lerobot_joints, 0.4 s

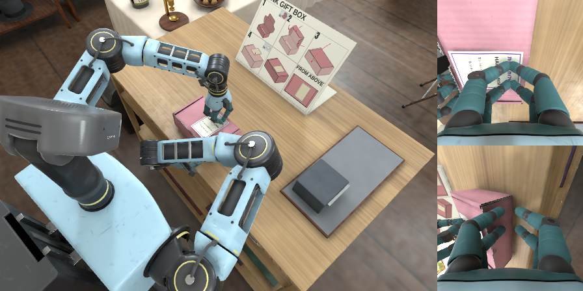R joints 99 -7 -109 115 -120 95 134, 363 58 895, 63 -10 -77, -76 12 -64, 15, tips 18 -16 131, 19 16 131, -19 17 131, -19 -16 131. L joints 107 25 -110 87 -74 79 49, 507 90 937, 0 0 -100, 99 -16 0, 0, tips 19 4 130, 19 -6 130, -19 -4 130, -19 6 130. Torso joints 657. Base. Camera 54 -313 1715, 40 35 -85, 65 -76 -1
{"right_j1.pos": 99.4, "right_j2.pos": -6.7, "right_j3.pos": -109.3, "right_j4.pos": 114.8, "right_j5.pos": -119.8, "right_j6.pos": 94.7, "right_j7.pos": 134.0, "right_grip.pos": 14, "right_thumb_x.pos": 18.5, "right_thumb_y.pos": -16.0, "right_thumb_z.pos": 130.9, "right_index_x.pos": 18.6, "right_index_y.pos": 15.5, "right_index_z.pos": 130.8, "right_middle_x.pos": -18.6, "right_middle_y.pos": 16.5, "right_middle_z.pos": 130.6, "right_ring_x.pos": -18.6, "right_ring_y.pos": -16.0, "right_ring_z.pos": 130.7, "left_j1.pos": 106.8, "left_j2.pos": 25.0, "left_j3.pos": -110.0, "left_j4.pos": 86.9, "left_j5.pos": -74.2, "left_j6.pos": 78.5, "left_j7.pos": 48.6, "left_grip.pos": 0, "left_thumb_x.pos": 18.7, "left_thumb_y.pos": 4.1, "left_thumb_z.pos": 130.1, "left_index_x.pos": 18.6, "left_index_y.pos": -5.7, "left_index_z.pos": 130.5, "left_middle_x.pos": -18.6, "left_middle_y.pos": -4.1, "left_middle_z.pos": 130.1, "left_ring_x.pos": -18.6, "left_ring_y.pos": 5.9, "left_ring_z.pos": 129.8, "t1.pos": 657.4, "forward.pos": 0.0, "left.pos": 0.0, "turn_left.pos": 0.0}

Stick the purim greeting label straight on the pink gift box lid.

{"right_j1.pos": 99.4, "right_j2.pos": -6.7, "right_j3.pos": -109.3, "right_j4.pos": 114.6, "right_j5.pos": -119.8, "right_j6.pos": 94.6, "right_j7.pos": 133.8, "right_grip.pos": 14, "right_thumb_x.pos": 18.5, "right_thumb_y.pos": -16.0, "right_thumb_z.pos": 131.0, "right_index_x.pos": 18.6, "right_index_y.pos": 16.7, "right_index_z.pos": 130.2, "right_middle_x.pos": -18.6, "right_middle_y.pos": 17.3, "right_middle_z.pos": 130.6, "right_ring_x.pos": -18.6, "right_ring_y.pos": -16.1, "right_ring_z.pos": 130.6, "left_j1.pos": 106.3, "left_j2.pos": 25.0, "left_j3.pos": -110.1, "left_j4.pos": 86.8, "left_j5.pos": -74.3, "left_j6.pos": 78.1, "left_j7.pos": 48.4, "left_grip.pos": 0, "left_thumb_x.pos": 18.1, "left_thumb_y.pos": -11.7, "left_thumb_z.pos": 121.7, "left_index_x.pos": 18.6, "left_index_y.pos": 19.5, "left_index_z.pos": 114.7, "left_middle_x.pos": -18.6, "left_middle_y.pos": 19.5, "left_middle_z.pos": 115.7, "left_ring_x.pos": -18.6, "left_ring_y.pos": -17.4, "left_ring_z.pos": 116.0, "t1.pos": 657.1, "forward.pos": 0.0, "left.pos": 0.0, "turn_left.pos": 0.0}
